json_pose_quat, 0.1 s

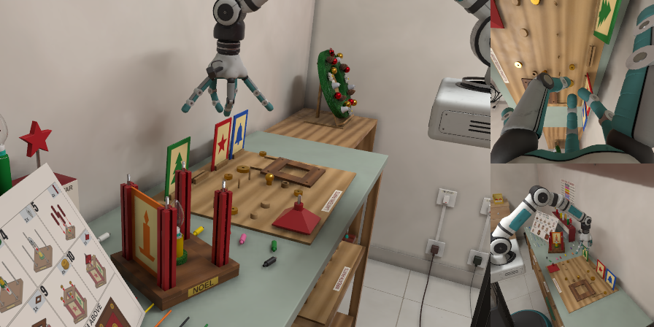R 678 37 233, 3 -7 -100, 63 -78 8, 20, tips 0 -18 147, 112 -37 129, 11 15 147, -11 14 147, -112 -37 130. Base. Camera 145 1144 526, 36 -87 -34, -91 -41 6
{"arm": {"position": [0.678, 0.037, 0.233], "rotation": [0.040, 0.943, 0.332, 0.003], "gripper": 0.020, "thumb": [0.000, -0.018, 0.147], "index": [0.112, -0.037, 0.129], "middle": [0.011, 0.015, 0.147], "ring": [-0.011, 0.014, 0.147], "little": [-0.112, -0.037, 0.130]}, "base": [0.000, 0.000, 0.000]}

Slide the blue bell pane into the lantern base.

{"arm": {"position": [0.696, -0.026, 0.227], "rotation": [0.036, 0.901, 0.433, 0.004], "little": [-0.113, -0.037, 0.129]}}
